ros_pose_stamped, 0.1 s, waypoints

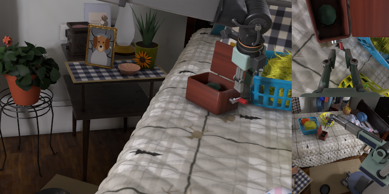R 914 -85 793, 22 34 -91, 91 27 32, 24. Base. Camera 337 -1024 1208, 27 87 -41, 96 -27 8
pose: {position: {x: 0.9145, y: -0.0849, z: 0.7931}, orientation: {x: -0.569, y: -0.796, z: -0.208, w: 0.007}}
gripper: {position: 0.0244}
base: {forward: 0.0000, left: 0.0000, turn_left: 0.000}

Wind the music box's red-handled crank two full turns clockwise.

pose: {position: {x: 0.9200, y: -0.0891, z: 0.7835}, orientation: {x: -0.522, y: -0.827, z: -0.211, w: 0.005}}
gripper: {position: 0.0234}
base: {forward: -0.0004, left: -0.0001, turn_left: 0.000}
